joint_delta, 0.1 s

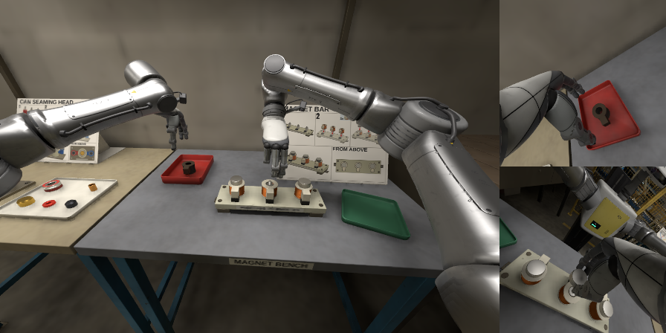R joints 96 55 -64 86 143 -114 -96, 562 -186 135, -1 1 -100, -96 28 1, 29, tips 14 25 134, 26 71 136, 6 69 135, -11 47 60. L joints 96 45 -67 81 73 -77 50, 797 109 159, 0 0 -100, -99 14 0, 89, tips 10 2 134, 26 -104 135, 7 -104 135, -11 -44 71. Torso joints 524. Camera 146 -18 390, 86 -18 -48, -20 -98 0

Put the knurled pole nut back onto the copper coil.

R527466441472486493417485t502527491i497484495m500489496r500500500 L500500500501500499501501t500500500i500500500m500500500r500500500
